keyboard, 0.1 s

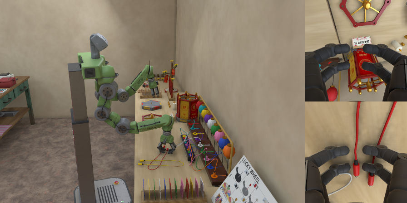R 97 1022 1715, 0 100 1, -97 0 24, 21, tips 18 -18 130, 18 19 130, -18 18 131, -18 -19 130. L 30 786 2286, 27 96 12, 2 -13 99, 21, tips 19 18 131, 18 -18 131, -18 -19 131, -18 19 131. Base. Camera 1019, 0 34 94, 100 0 0

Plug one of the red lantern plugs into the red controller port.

R> x2 thumb 0 1 0 index 0 -2 0 middle 0 -3 0 ring 0 1 0
